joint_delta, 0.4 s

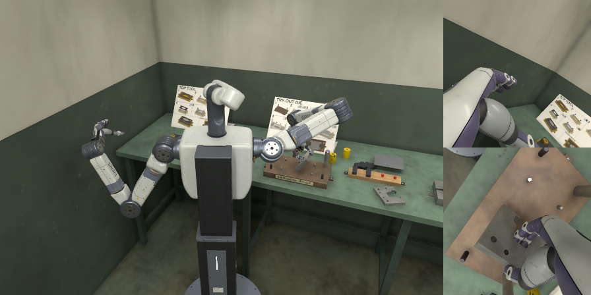R joints -39 120 20 111 97 -72 -34, 404 -454 121, -26 -72 -64, 22 60 -77, 35, tips 16 25 124, 24 75 126, 6 75 126, -10 43 56, -22 42 51. L joints -5 29 95 131 90 -88 49, 270 517 355, 84 -49 -24, -54 -79 -28, 96, tips 15 12 123, 21 -106 124, 4 -106 125, -13 -107 122, -28 -104 102. Torso joints 699. Base. Camera -1174 -109 1075, 87 6 -50, 6 -100 -3

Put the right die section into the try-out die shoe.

R521457493516488518461485t503530489i498478494m500478492r500500500l501499501 L500499500497501500497500 B500500500
